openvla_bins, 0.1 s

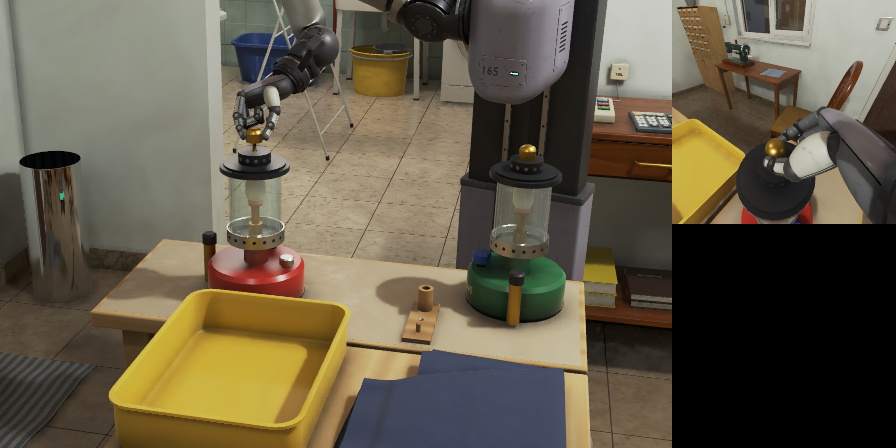R -128 -143 1546, -1 91 -42, -100 -2 -1, 11, tips 13 24 104, 13 56 105, 5 38 53, -9 35 47. Base. Camera 720, 2 -93 -37

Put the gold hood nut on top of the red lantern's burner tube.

128 130 129 128 128 128 0 128 128 128 128 128 128 128 128 128 128 128 128 128 128 128
